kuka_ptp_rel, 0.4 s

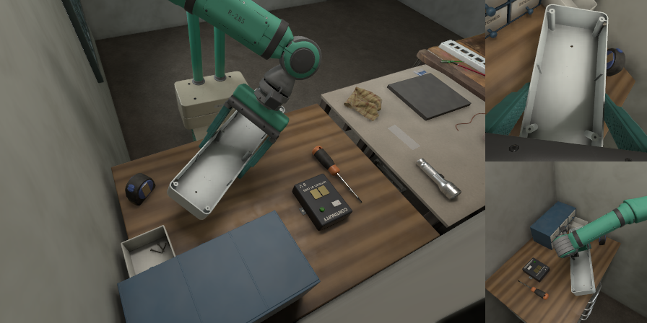R joints 58 104 -110 117 68 -94 -76, 584 -240 107, 12 -61 -79, -73 -59 35, 102. Camera 955 -360 613, -55 25 -80, 35 94 6

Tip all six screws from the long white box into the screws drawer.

PTP_REL {A1 0.01, A2 0.12, A3 0.24, A4 0.08, A5 0.20, A6 -0.16, A7 -0.03}
GRIP(95.8)
